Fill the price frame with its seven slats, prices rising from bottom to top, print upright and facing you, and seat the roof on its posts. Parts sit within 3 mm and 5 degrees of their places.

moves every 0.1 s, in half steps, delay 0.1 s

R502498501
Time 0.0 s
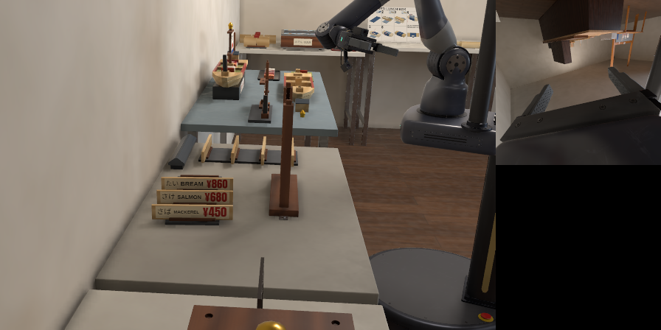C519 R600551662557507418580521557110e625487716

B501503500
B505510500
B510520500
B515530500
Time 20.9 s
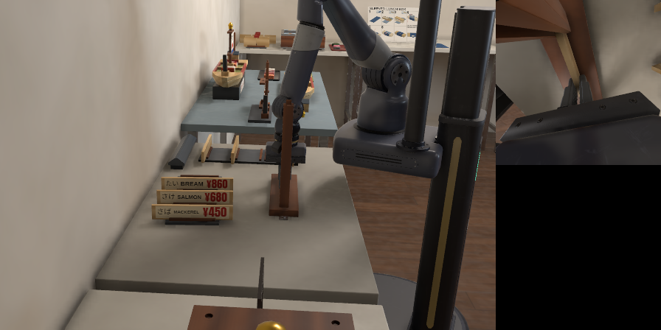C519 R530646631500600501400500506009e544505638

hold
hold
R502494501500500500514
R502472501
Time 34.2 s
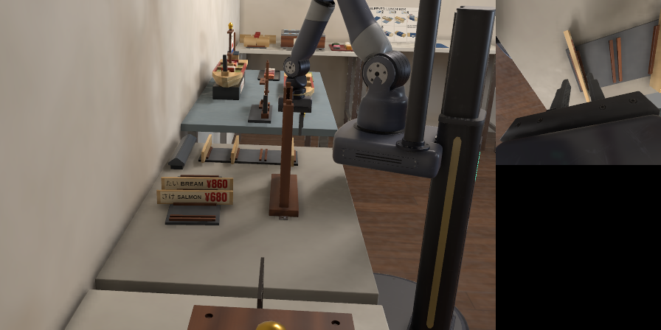C519 R543632716500600500400500506034e563493700

R501500498
R501504498
R501526498
R500552500
R500570500
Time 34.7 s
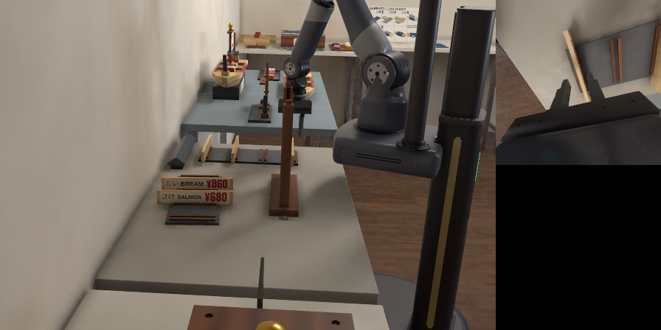C519 R543636716500600500400500506034e558498704

R500570500500500500466
R500550500
R501526498
R503510500
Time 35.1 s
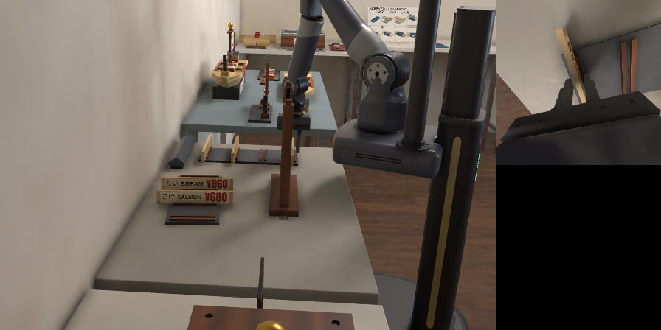C519 R543649716501600500400501506015e550507710

hold
hold
R501472496
R502440489500504500500
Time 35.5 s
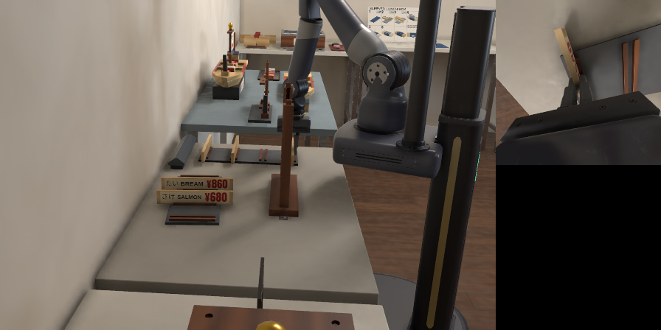C519 R543649716500600500400500506008e552505709

R503416473499524502500
R504408459499546502500
R503408454500558500500
R503414457498562499500
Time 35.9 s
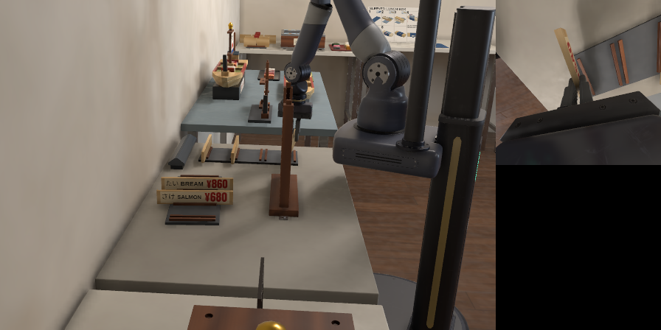C519 R543631709500600500404500529008e565490694

R505422461497564500500
R505428464497566500500
R506432466497566500500
R505434467497564500500
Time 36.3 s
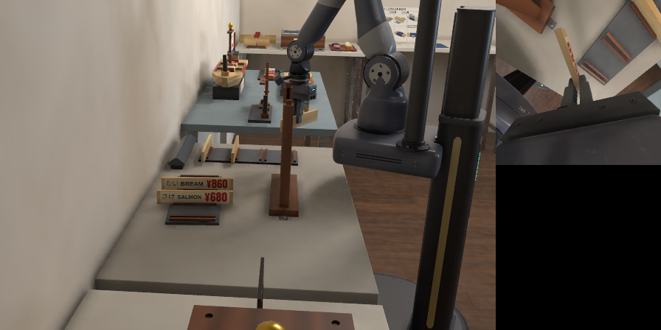C519 R544614701500600500430500571008e581480680

R502436467497564500500
R502438467497566500500
R502440467498566499500
R502442467498566499500
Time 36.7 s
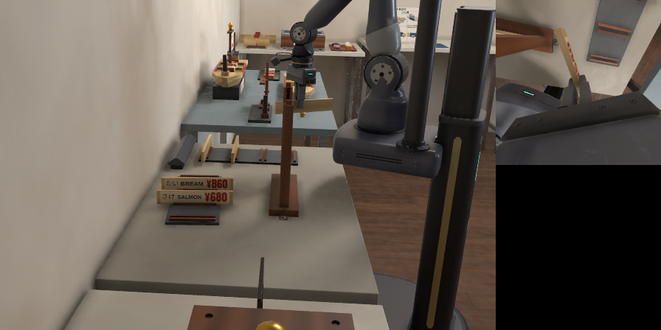C519 R545600694499600499472501596008e596477671

R502444467497564500500
R502442464497564500500
R500444463496564499500
R499444462496566499500
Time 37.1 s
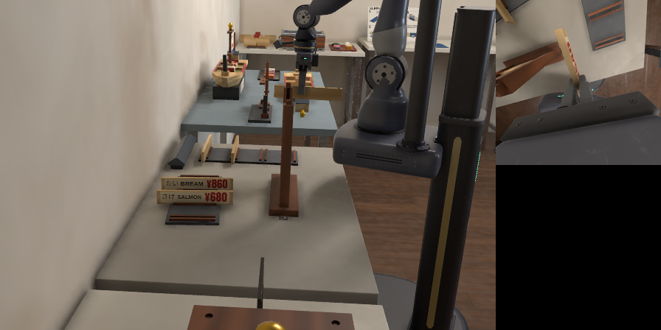C519 R545587686498600499520501598008e610477665

R497446458497566497500
R494448455497564497500
R493452451497564497500
R491454447496566499500
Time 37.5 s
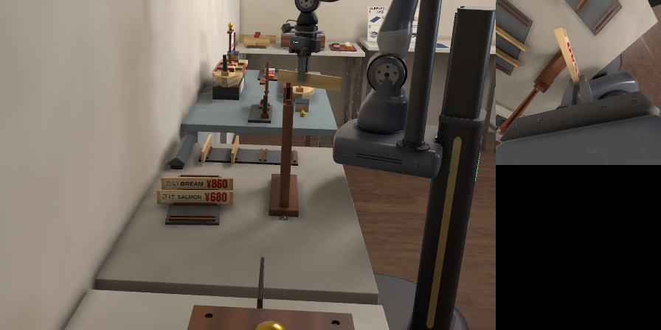C519 R544575676499600498565502576008e619478665

R488458441496566499500
R483464434497566497500
R477476424497566497500
R471486418497564497500
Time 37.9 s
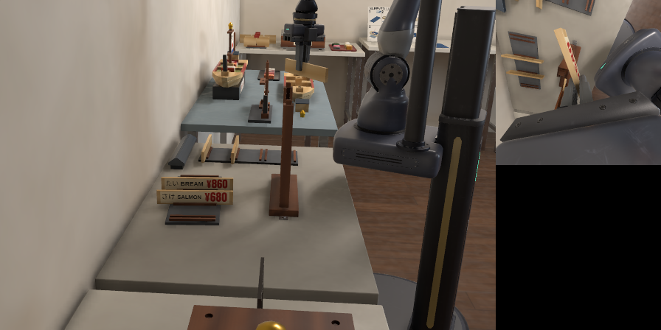C519 R540567660499600498595502530008e619478669

R465498416497560497500
R464510417497552497500
R470516434497532497500
R479516457
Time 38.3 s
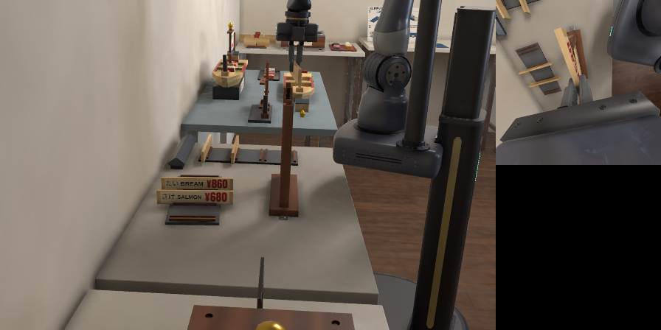C519 R533567645500600497600500496008e607477668

R489510479
hold
hold
hold
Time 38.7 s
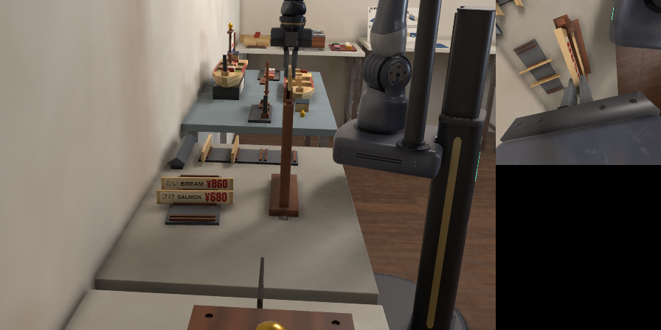C519 R531569641500600496600500494008e604476668

hold
hold
R497500503
hold
hold
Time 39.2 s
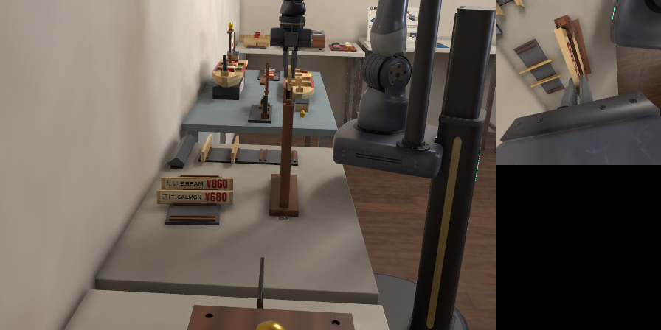C519 R531569641500600496600500494008e604476667

R502500501
hold
R502502501
R502512501
R502524501
R502528501
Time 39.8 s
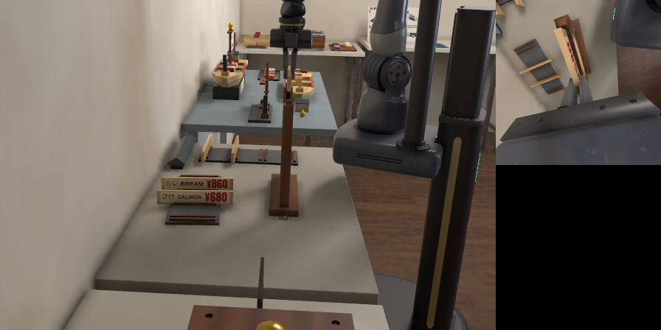C519 R531571641500600496600500494008e603477667

R502522501
R500514503
R502512504
R502510504
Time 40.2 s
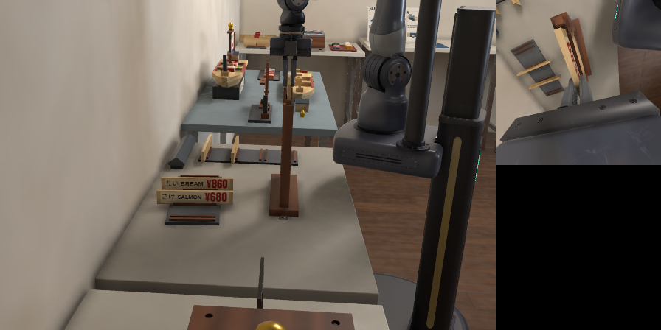C519 R531575641500600496600500494008e601477666

R500514503
R500530503503500500500
R500550500506500500500
R500578500506500500500
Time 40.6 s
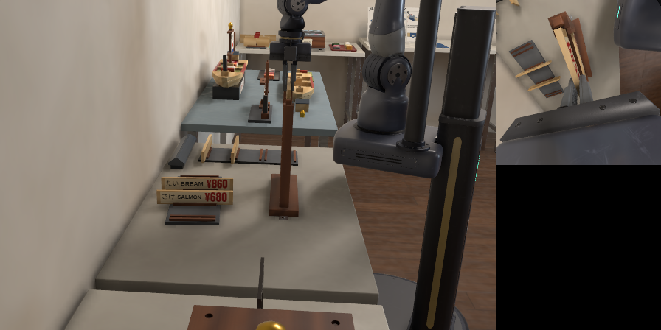C519 R531581641500600498600500494008e596477665

R500598500504500501500
R502606501
R502606501500500500500
R502602501
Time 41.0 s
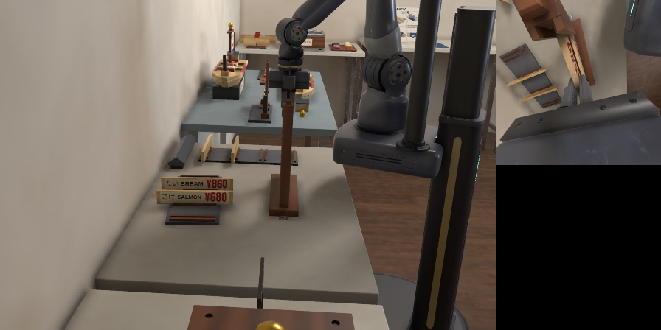C519 R531603641500600501600500494008e579480658

R502596501
R502578501
R502560501
R502538501
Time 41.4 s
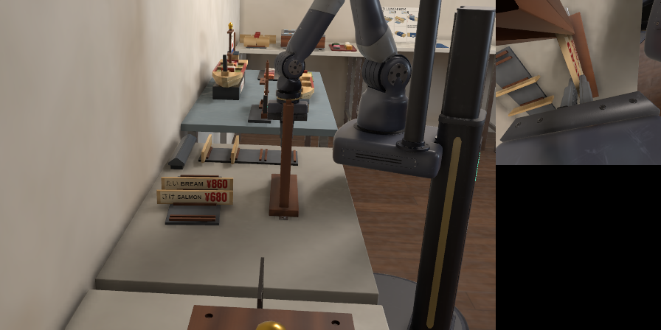C519 R531622641500600500600500494008e562488652

R502522501
R502510501
hold
hold
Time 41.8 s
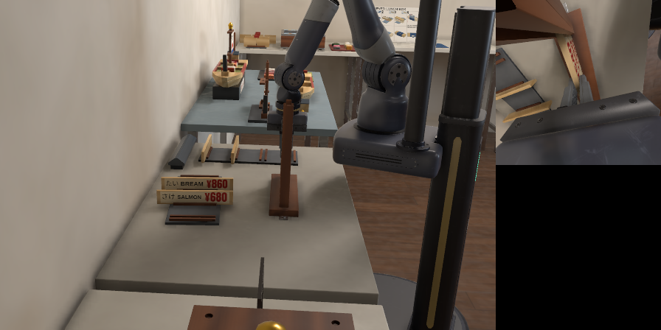C519 R531627641500600501600500494008e559490651

hold
R502500501500500500512
hold
hold
hold
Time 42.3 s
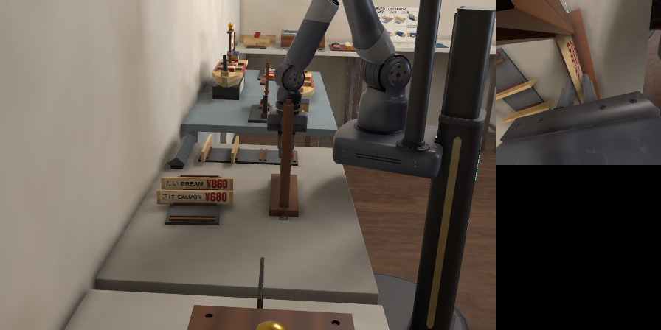C519 R531627641500600501600500494020e559490651

R500484503500500500514
R500456503
R487438497499496502500
R464438487500488500500
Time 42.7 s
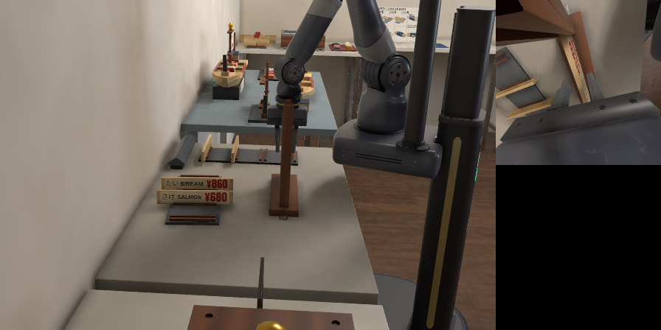C519 R530619640500600500600501495034e566486654

R438454480500472500500
R419476474500454500500
R412492473500444500500
R416498474500440500500
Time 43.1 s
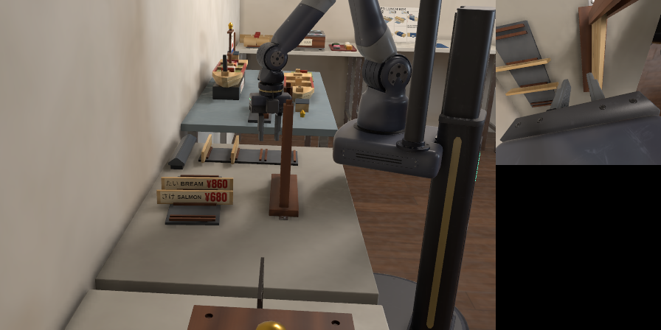C519 R513612635500600501597500526034e562488652

R423502475500438500500
R429508475500438500500
R432516475500438500500
R433522473499438502500
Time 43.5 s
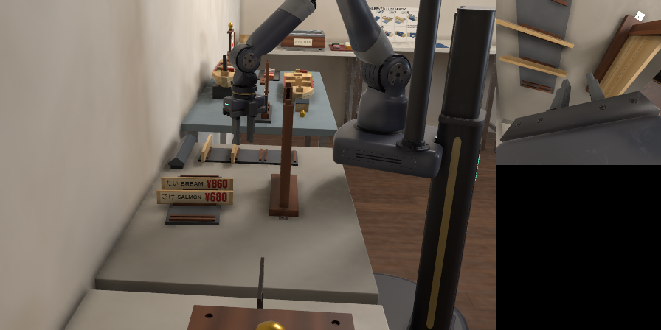C519 R496614629501600501574499567034e551496649

R436526473499438502500
R437530474500438500500
R432534472499438502500
R429536469499438502500
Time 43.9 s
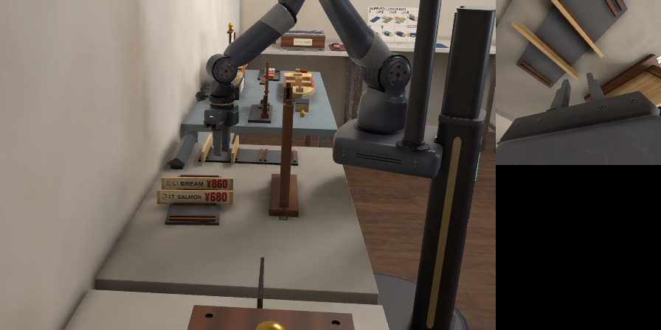C519 R479622622500600500529500596034e540507644

R426536469499442502500
R427536471500452503500
R437534474502466501500
R458528481500484500500
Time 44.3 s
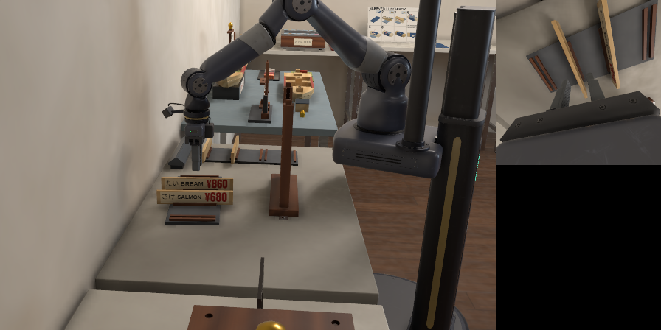C519 R466629616500600501499499600034e530522640

R475518492
R491506498
R500500500
hold
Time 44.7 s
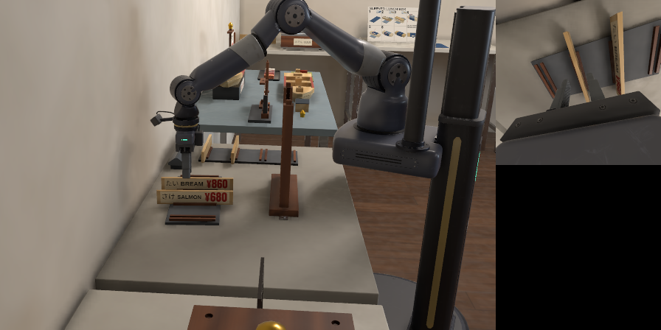C519 R462632615500600501498499600034e528526639

hold
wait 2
R503496500
hold
hold
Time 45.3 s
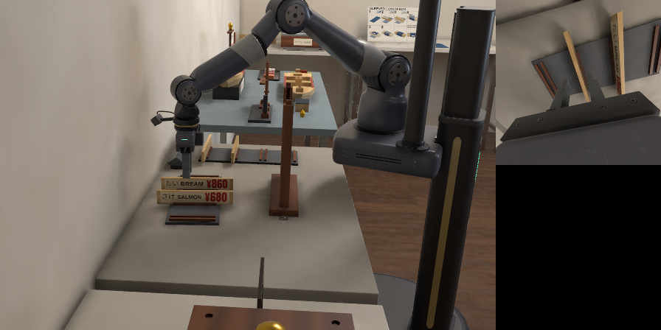C519 R462632615500600501498499600034e528526639

hold
R503526500
R503554500
R502568501
R502566501500500500466
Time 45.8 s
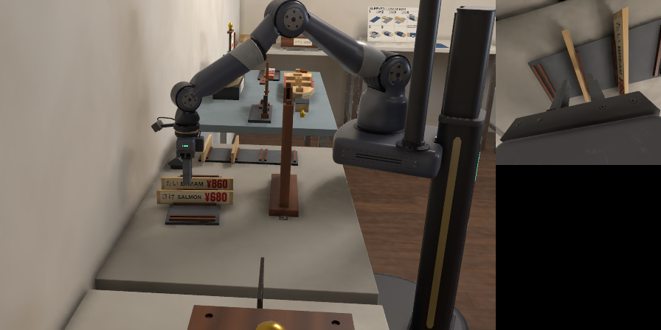C519 R462640615500600501498499600034e525532638

R503550503
R502526501
R502508501
hold
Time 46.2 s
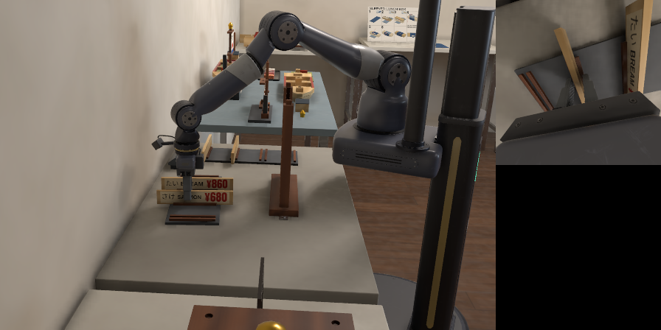C519 R462649615501600501498499600009e523537637

hold
hold
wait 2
R507470501
R516440503499498502500
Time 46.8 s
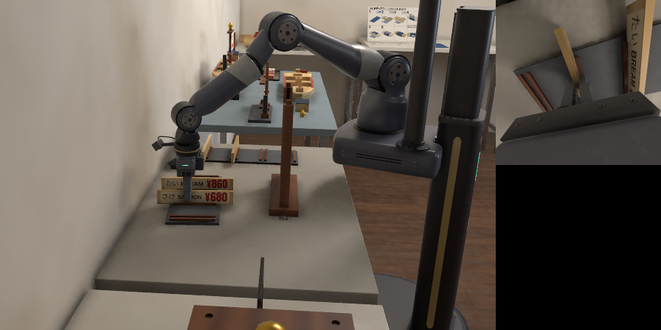C519 R463649615501600501498499600008e524535638

R535420509500488500500
R550414512501476498500
R555412513503468500500
R552418514503464500500
